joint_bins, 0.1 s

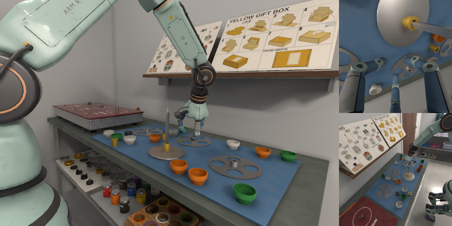R joints 13 25 105 40 38 -97, 510 -30 95, 24 31 -92, 56 73 40, 43, tips 0 -29 147, 26 15 147, -26 15 147. Torso joints 230. Base. Camera -63 -448 291, 72 68 -17, 69 -72 2

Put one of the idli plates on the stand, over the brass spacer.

122 136 114 119 130 145 77 128 128 128 128 128 128 128 128 128 128 128 128 128
